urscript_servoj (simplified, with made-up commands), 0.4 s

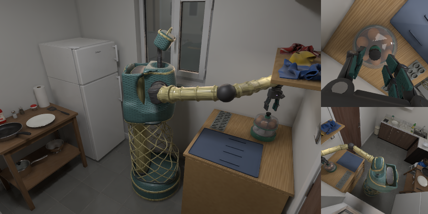R joints 106 25 78 65 105 91 123, 936 -137 262, 0 0 -100, -100 -9 0, 52. Torso joints 660. Base. Camera 319 -1563 956, -15 87 -47, 99 17 0
servoj([1.8482, 0.4352, 1.3555, 1.1338, 1.8406, 1.5959, 2.1552])
rq_move(138)
set_torso([0.660])
set_base([0.000, 0.000, 0.0000])

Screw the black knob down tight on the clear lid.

servoj([1.8768, 0.4210, 1.3852, 1.0980, 1.8468, 1.6527, 2.1421])
set_torso([0.662])
set_base([0.000, 0.000, -0.0002])
